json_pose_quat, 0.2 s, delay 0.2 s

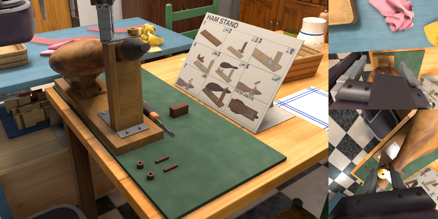R 287 -203 1085, -1 0 -100, 52 86 0, 38. L 325 333 1017, 0 0 -100, 97 -24 0, 94. Base. Camera -22 -930 1310, 47 73 -50, 84 -55 -1
{"right": {"position": [0.287, -0.203, 1.085], "rotation": [0.005, -0.267, -0.964, 0.001], "gripper": 0.038}, "left": {"position": [0.325, 0.333, 1.017], "rotation": [0.001, -0.789, -0.615, 0.002], "gripper": 0.094}, "base": [0.000, 0.000, 0.000]}

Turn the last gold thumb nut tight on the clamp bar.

{"right": {"position": [0.287, -0.203, 1.084], "rotation": [0.004, 0.209, -0.978, 0.003]}}
